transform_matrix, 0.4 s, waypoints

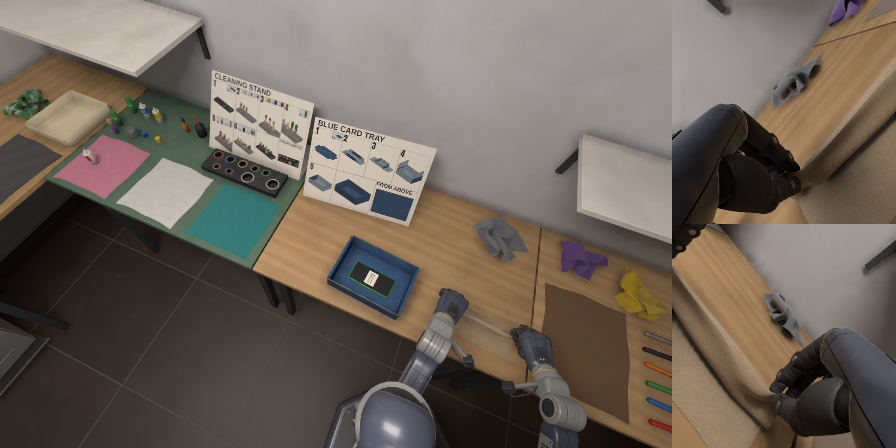R 444 -142 51, 44 -2 -90, 85 32 41, 0, tips 15 47 122, 21 58 126, 4 54 125, -12 50 121, -27 52 109. L 471 61 48, 44 -1 -90, -83 36 -42, 0, tips 15 -39 125, 21 -52 126, 5 -50 127, -13 -47 121, -28 -49 109. Base. Camera 61 334 1004, 48 15 -86, 37 -93 5
right matrix: -0.280 0.853 0.440 0.444 0.948 0.318 -0.015 -0.142 -0.153 0.413 -0.898 0.051; gripper: 0.000; thumb: 0.015 0.047 0.122; index: 0.021 0.058 0.126; middle: 0.004 0.054 0.125; ring: -0.012 0.050 0.121; little: -0.027 0.052 0.109
left matrix: -0.333 -0.834 0.441 0.471 -0.931 0.365 -0.013 0.061 -0.150 -0.415 -0.897 0.048; gripper: 0.000; thumb: 0.015 -0.039 0.125; index: 0.021 -0.052 0.126; middle: 0.005 -0.050 0.127; ring: -0.013 -0.047 0.121; little: -0.028 -0.049 0.109
base: 0.000 0.000 0.000

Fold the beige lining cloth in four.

right matrix: -0.273 0.837 0.475 0.427 0.948 0.318 -0.015 -0.142 -0.163 0.446 -0.880 0.027; thumb: 0.018 0.061 0.116; index: 0.020 0.044 0.121; middle: 0.004 0.050 0.123
left matrix: -0.324 -0.808 0.492 0.453 -0.930 0.367 -0.010 0.063 -0.172 -0.461 -0.871 0.029; thumb: 0.017 -0.063 0.115; index: 0.020 -0.040 0.121; middle: 0.005 -0.041 0.122; little: -0.028 -0.050 0.109
